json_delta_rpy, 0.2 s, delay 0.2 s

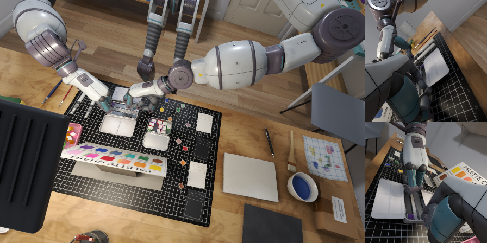R 630 -84 31, 8 19 -98, 39 90 21, 0, tips 29 55 100, 26 60 154, 8 54 93. L 589 27 9, 29 -8 -95, -18 97 -14, 8, tips 24 -38 133, 26 -78 136, 9 -54 92. Base. Camera 948 177 654, -49 5 -87, -21 96 17

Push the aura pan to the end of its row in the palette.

{"right": {"position": {"x": -7.6, "y": -19.5, "z": 13.3}, "rotation": {"roll": 0.0, "pitch": 0.0, "yaw": 3.0}}, "left": {"position": {"x": -2.0, "y": 11.7, "z": 14.7}, "rotation": {"roll": -0.3, "pitch": 2.6, "yaw": 2.0}}}
